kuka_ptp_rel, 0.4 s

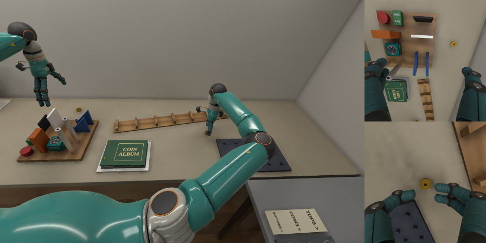R joints 98 87 -64 81 -84 91 -147, 557 -444 37, 0 0 -100, 97 -26 0, 34, tips 0 -26 129, 12 25 130, -12 25 130. L joints 141 64 -92 63 -68 103 30, 608 261 219, 0 0 -100, 100 0 0, 126, tips 0 83 140, 12 -82 142, -12 -82 142. Torso joints 350. Base. Camera -32 -229 651, 72 -9 -68, -6 -100 6

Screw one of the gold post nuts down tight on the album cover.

R: PTP_REL {A1 -1.14, A2 -0.60, A3 -0.26, A4 -0.01, A5 -0.40, A6 -1.44, A7 0.21}
R: GRIP(34.0)
L: GRIP(125.8)
